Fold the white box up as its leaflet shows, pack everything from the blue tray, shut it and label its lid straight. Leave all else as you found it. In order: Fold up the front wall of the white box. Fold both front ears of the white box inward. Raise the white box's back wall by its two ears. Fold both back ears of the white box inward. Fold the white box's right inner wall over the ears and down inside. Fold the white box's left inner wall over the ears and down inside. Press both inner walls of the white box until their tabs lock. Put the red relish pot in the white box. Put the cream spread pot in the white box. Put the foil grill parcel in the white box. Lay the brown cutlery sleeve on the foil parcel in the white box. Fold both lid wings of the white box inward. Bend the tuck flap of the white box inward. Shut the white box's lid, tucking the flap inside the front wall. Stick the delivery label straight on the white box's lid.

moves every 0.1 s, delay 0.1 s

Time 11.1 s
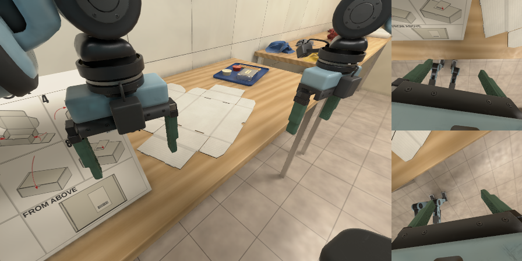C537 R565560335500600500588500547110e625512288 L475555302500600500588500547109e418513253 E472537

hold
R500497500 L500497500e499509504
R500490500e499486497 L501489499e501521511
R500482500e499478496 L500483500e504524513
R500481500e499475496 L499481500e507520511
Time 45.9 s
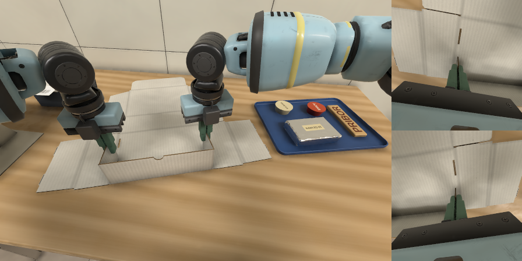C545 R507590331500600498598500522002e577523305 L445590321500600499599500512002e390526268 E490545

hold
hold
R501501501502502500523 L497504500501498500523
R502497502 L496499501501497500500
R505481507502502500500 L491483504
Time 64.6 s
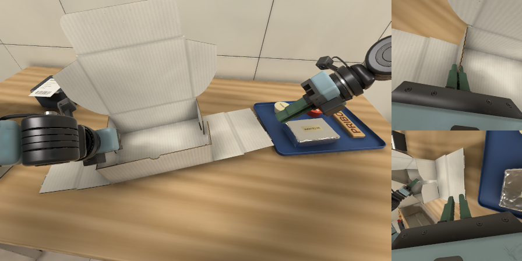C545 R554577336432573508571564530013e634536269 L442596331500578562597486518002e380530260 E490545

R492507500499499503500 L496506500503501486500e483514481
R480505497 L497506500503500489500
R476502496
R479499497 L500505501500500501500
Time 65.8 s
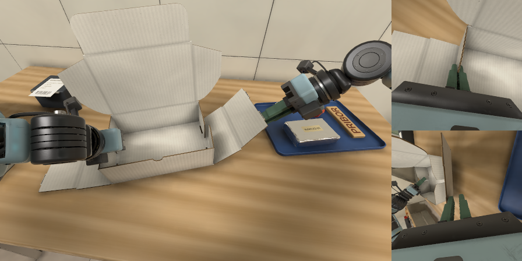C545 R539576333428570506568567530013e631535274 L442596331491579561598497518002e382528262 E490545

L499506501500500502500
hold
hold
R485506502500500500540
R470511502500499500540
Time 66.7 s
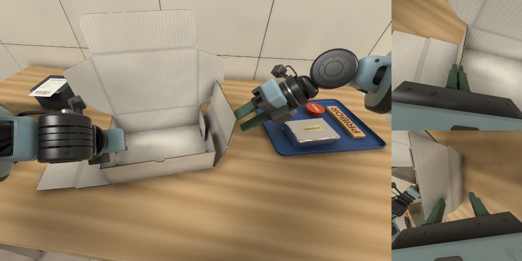C545 R522579332428569506567567531063e623533283 L443596331489579560598500518002e384528264 E490545

R462509493
R466508493e478493516
R470507489501500498500e479487513
R475507485502501494500e477479511
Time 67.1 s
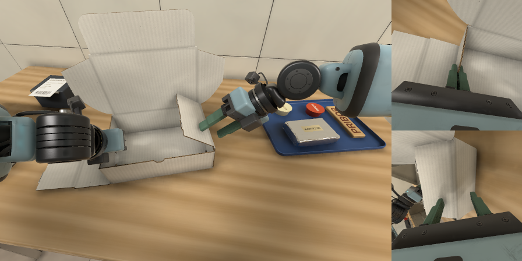C545 R507582329428570506568567530063e613530291 L442596331489579560598500518002e384528264 E490545

R482508489503505483500e466463511
R486510494504508472500e449457514
R490513499506509466500e440467516
R493514501506508467500e440478514
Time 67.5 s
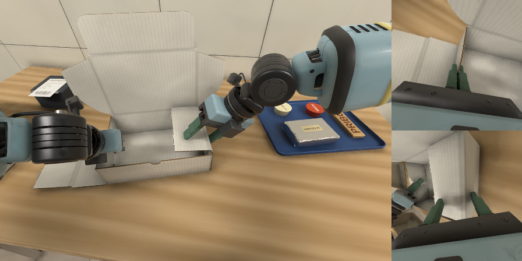C545 R501584326448584514584547528065e599516296 L442596331491579561599499516002e382528263 E490545

R495510500503505480500e460491509
hold
hold
R497504499
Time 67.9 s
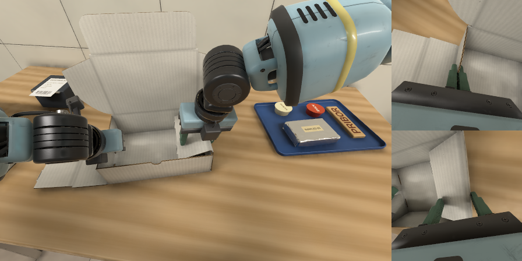C545 R500587326480595523596515522065e582510300 L442596331491579561599500516002e383528263 E490545

R498505502500499500500
R500512515503501495500
R502518531507503489500e476508508
R504521539507503490500e480519511
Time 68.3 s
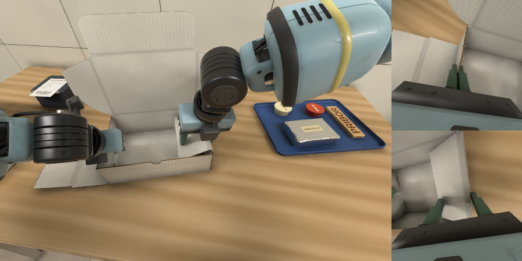C545 R500589328483595526597511521064e580510301 L442596331490579560599500517002e383528264 E490545

R505519537505503494500
R505511524503502498500
R503504509
R501501503501500500500
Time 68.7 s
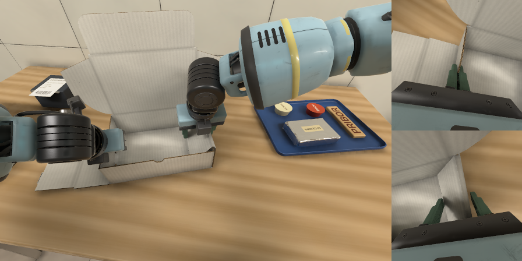C545 R501596341494594533598500518064e574516304 L442596331489579560598500518002e384528264 E490545

hold
R501501502500500500460e501504500 Le499507500
R501503506500500500460
R501505509500500499460
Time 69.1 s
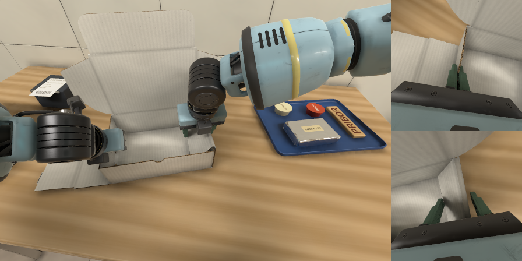C545 R502595342493594533598500518061e574516303 L442595331489579560598500518002e384527263 E490545

R501502509501500500460
R502502504500500500490
R499502500500500500490
R500501501500501499490
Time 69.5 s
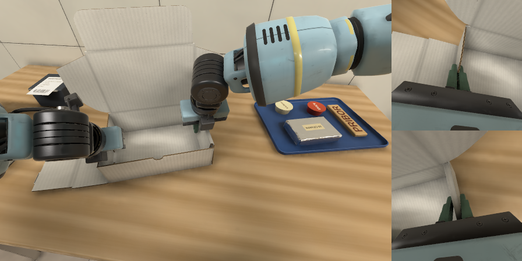C545 R502594344493594533598501518024e575517304 L442594331488579560598501519002e384527263 E490545

R498501500500500500490
R496501500500500499493
R497501500500500499492
R495502499500500500495 L503505500
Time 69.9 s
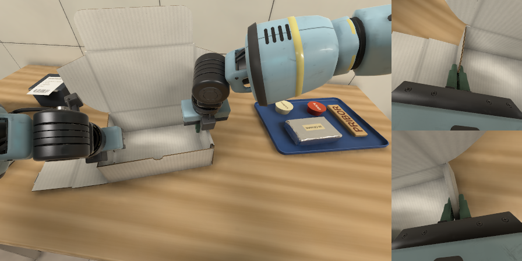C545 R504594344494594533598500518011e576517303 L442594331488579560598501519002e383527263 E490545

R495502499500500499495
R495501499500501499495
hold
hold
R494504499500501499508
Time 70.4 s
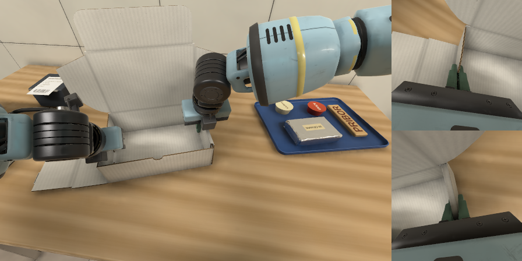C545 R504594344493594533598501519009e576517303 L442594331488579560598501519002e384527263 E490545

R494507499
R494511499
R494514499
R493516498500500499508
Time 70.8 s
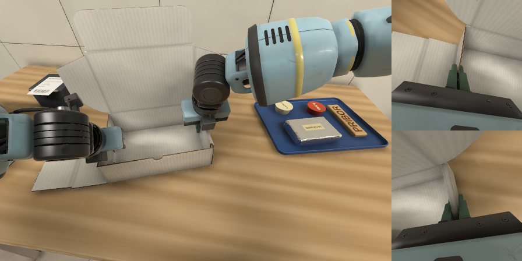C545 R504595345493594534598501518010e576517304 L441594331488579560598501519002e384527263 E490545

R493517498
R493515498
R494515498
R494516498
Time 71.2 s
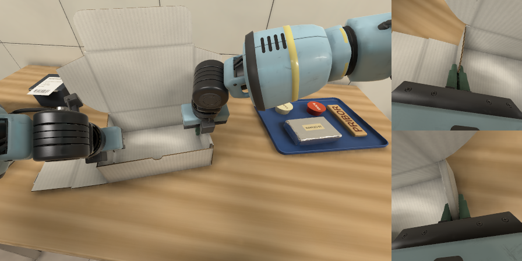C545 R503598345493594533598501519011e575519304 L441594331488579561598501519002e383527263 E490545

R494517498
R494518498
hold
hold
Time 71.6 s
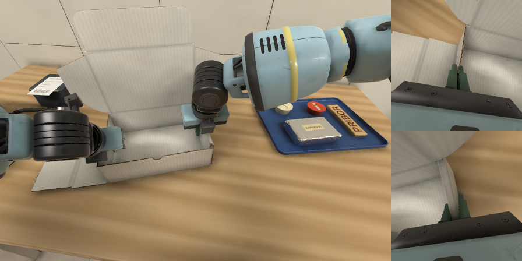C545 R503598345493594533598500519011e575519305 L441594331488579560598501519002e383527264 E490545

R496511501501500500490 L503503500500501499510
R497505504501499500500e496498500 L503498500499501499500
R498503504e496498500 L501485499492500498500
L500469498486500497500
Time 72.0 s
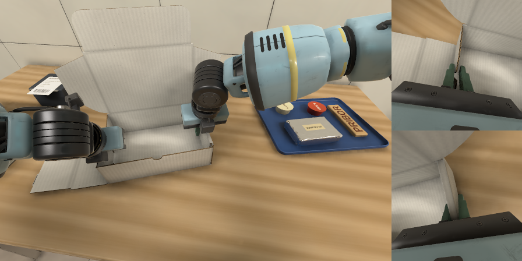C545 R503598345493594532598501520009e575519304 L442593330489580558598500519012e384527263 E490545

L498458494483500497500
L491455487482500495500
L477467471484502489500
L463481456488505482500e452511444
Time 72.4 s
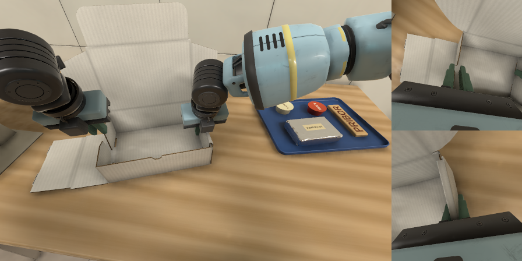C545 R503598345493594532598501520009e575519304 L440576326495593537598498519012e383518259 E490545

L451493461495507476500e447527430
L445499477501508473500e455537428
R500503501501500501500 L441504487504508472500e468537434
R501503501501500504500 L439506490505508472500
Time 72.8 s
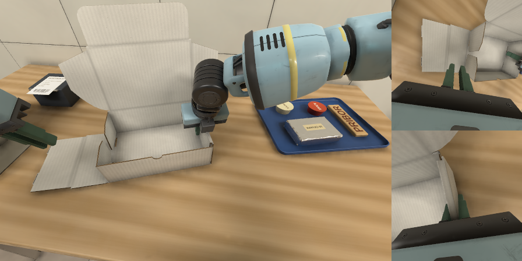C545 R503598345493594532598501519009e575519304 L419573312532590531593464509012e363527233 E490545

R501503501500500509500 L448506492505507476500
R501503502499500514500 L461507493504505481500
R502503502498500517500 L480507497503503488500
R502503502498500517500 L496508500502502494500
